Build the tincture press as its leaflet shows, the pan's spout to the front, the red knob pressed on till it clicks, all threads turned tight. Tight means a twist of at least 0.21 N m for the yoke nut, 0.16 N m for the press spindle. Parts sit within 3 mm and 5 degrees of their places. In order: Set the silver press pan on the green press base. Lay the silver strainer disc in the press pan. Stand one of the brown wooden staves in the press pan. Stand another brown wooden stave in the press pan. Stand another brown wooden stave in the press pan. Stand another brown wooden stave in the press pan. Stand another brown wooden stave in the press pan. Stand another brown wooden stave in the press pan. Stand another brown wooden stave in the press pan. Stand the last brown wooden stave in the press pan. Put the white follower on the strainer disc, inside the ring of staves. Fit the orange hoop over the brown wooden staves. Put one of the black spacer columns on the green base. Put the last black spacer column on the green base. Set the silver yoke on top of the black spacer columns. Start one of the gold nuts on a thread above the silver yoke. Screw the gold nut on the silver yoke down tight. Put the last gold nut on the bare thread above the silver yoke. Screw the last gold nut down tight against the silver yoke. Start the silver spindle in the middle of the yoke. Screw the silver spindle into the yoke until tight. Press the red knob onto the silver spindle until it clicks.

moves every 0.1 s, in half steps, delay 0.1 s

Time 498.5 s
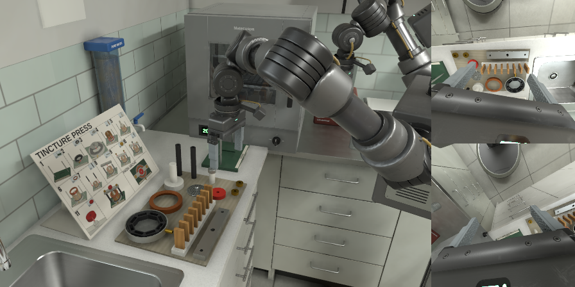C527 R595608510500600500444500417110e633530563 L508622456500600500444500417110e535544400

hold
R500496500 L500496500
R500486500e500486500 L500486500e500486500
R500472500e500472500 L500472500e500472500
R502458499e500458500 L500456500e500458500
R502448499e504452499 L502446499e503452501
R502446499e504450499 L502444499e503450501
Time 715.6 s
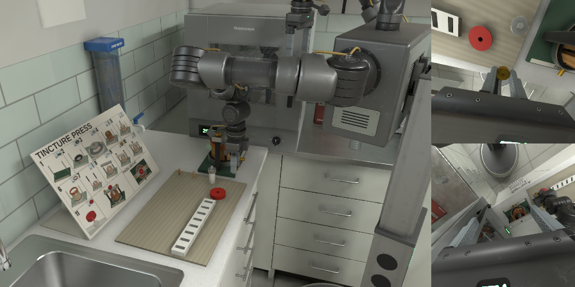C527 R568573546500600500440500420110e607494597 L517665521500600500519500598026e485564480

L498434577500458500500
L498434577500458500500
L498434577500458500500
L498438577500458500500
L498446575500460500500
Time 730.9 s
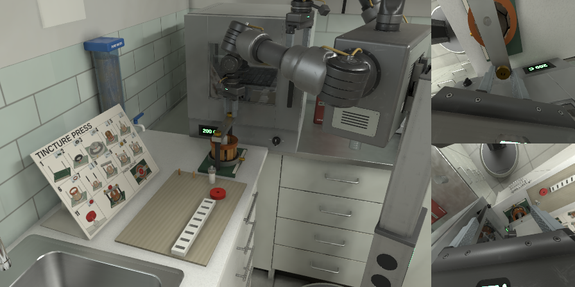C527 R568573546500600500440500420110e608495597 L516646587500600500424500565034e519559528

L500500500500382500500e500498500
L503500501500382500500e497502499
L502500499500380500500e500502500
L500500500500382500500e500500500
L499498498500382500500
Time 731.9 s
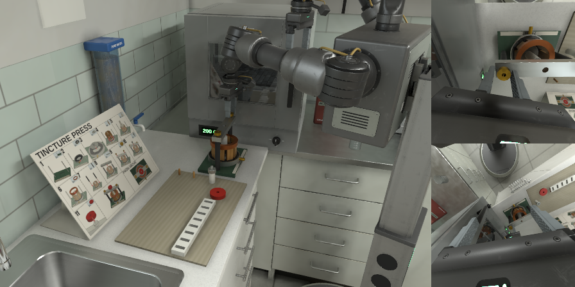C527 R568573546500600500440500420110e608495597 L516646587500600500450500414034e519562528

hold
hold
hold
hold
hold
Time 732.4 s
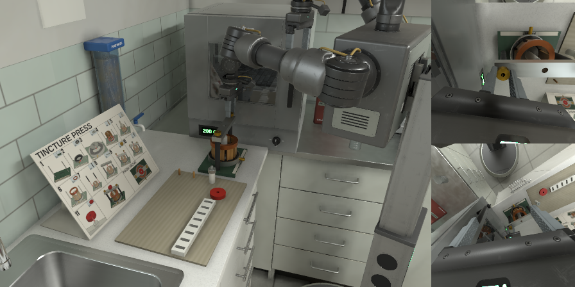C527 R568573545500600500440500420110e608495597 L515646587500600500450500414026e519562528

hold
L501500502500546500500e508482504
L501500502500590500500
L503500501500618500490
L503500501500620500500
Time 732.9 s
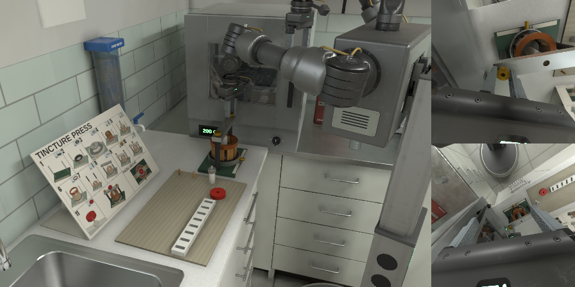C527 R568573545500600500440500420110e607494597 L515646587500600500428500431025e519559528

L503500501500620500500
L503500501500618500500e512470504
L501500502500618500500e510478503
L501500502500618500500e504488501
L501500502500618500500
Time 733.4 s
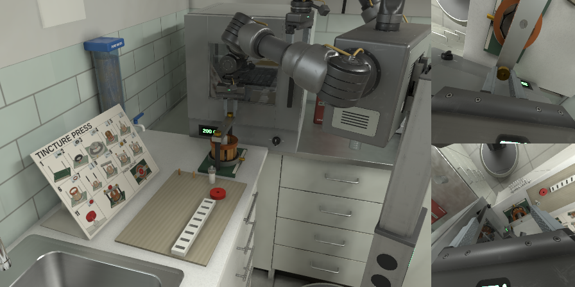C527 R568573545500600500440500420110e608495597 L515646587500600500406500534025e521553528

L501500502500618500500e503496501
L501500502500618500500e500502500
L501500502500618500500e497506499
L501500502500620500500e497506499
L501500502500620500500
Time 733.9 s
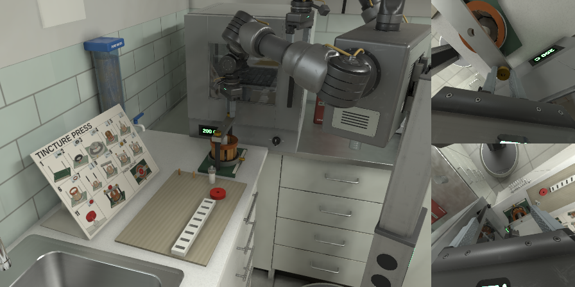C527 R568573546500600500440500420110e608495597 L516646587500600500469500595025e521553529

L501500502500620500500e499496498
L501500502500618500500e500500500
L501500502500618500500e497500497
L501498502500612500500e500502500
L501498502500574500500
